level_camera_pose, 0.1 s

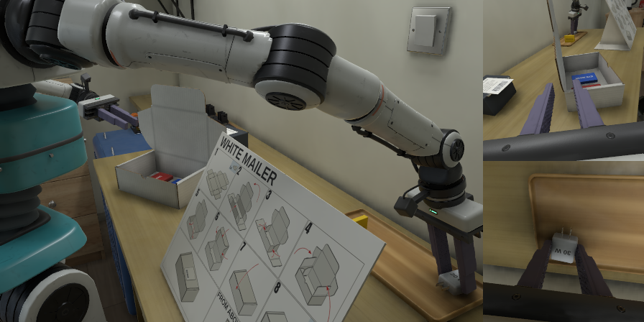R 375 469 566, 28 96 -3, -30 12 95, 41. L -363 344 1176, 81 26 -53, -55 0 -84, 32. Base. Camera 494, -1 38 93, 100 3 0
R594617392528596497470512595041 L409586544581526447445500416032 B500500500

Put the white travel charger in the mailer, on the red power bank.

R594613392528596497470512595037
